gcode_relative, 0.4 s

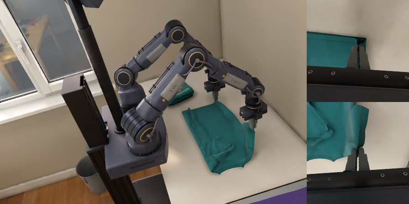R 571 -178 134, 1 0 -100, 100 9 1, 4. L 533 187 56, 0 0 -100, 100 0 0, 2. Base. Camera 106 -989 1048, 4 80 -60, 96 -20 -20

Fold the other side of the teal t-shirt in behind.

T1 G91 G1 X-30.6 Y0.9 Z2.4 A0.0 B0.1 C-4.5 S1.2
T2 G91 G1 X-13.8 Y0.1 Z9.0 A0.0 B0.0 C0.0 S0.0
